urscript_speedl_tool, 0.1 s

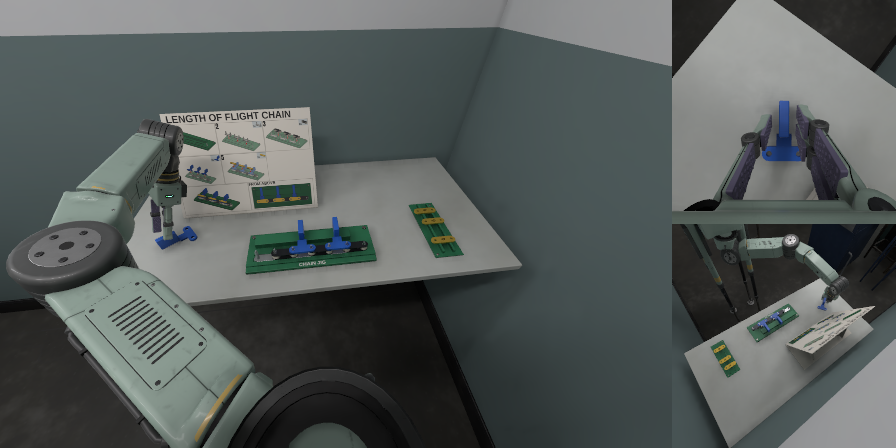R -463 476 456, -29 91 -29, -70 0 72, 31. Base. Camera 530, 0 71 71, 100 0 0

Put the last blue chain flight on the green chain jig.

speedl(in_tool([-0.028, -0.001, 0.055, -0.01, 0.00, 0.03]), a=5)
rq_move(255)
set_base([0.000, 0.000, 0.00])
